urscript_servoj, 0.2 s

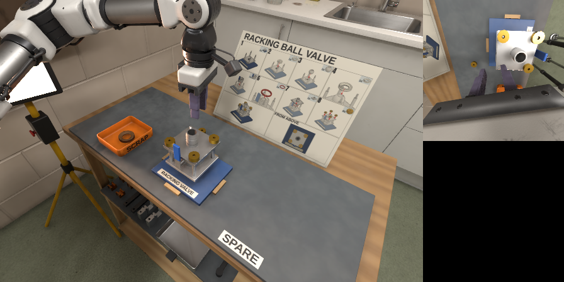R joints -25 106 77 102 71 99 2, 656 -233 179, 0 0 -100, -99 -13 0, 32. Torso joints 507. Camera 263 -472 504, 65 33 -69, 49 -87 5
servoj([-0.4287, 1.8471, 1.3392, 1.7822, 1.2441, 1.7278, 0.0325])
rq_move(181)
set_torso([0.507])

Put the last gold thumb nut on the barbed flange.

servoj([-0.4554, 1.8121, 1.3976, 1.7145, 1.2995, 1.7009, 0.0441])
